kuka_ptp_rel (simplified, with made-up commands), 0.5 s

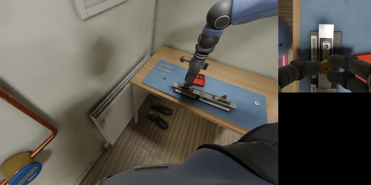R joints -30 122 19 134 -60 10 -165, 527 -421 93, 0 0 -100, 71 -70 0, 11, tips 0 -19 158, 15 15 159, -15 15 159. Torso joints 536. Base. Camera 139 -15 607, 60 -17 -78, -26 -96 1

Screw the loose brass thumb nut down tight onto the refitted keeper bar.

PTP_REL {A1 -0.98, A2 0.07, A3 -0.10, A4 -0.10, A5 0.60, A6 -0.85, A7 0.00}
GRIP(0.0)
SET_thumb({thumb_x 0.0, thumb_y -2.2, thumb_z 1.0})
SET_index({index_x 0.0, index_y 2.0, index_z 1.3})
SET_middle({middle_x 0.0, middle_y 2.4, middle_z 0.8})
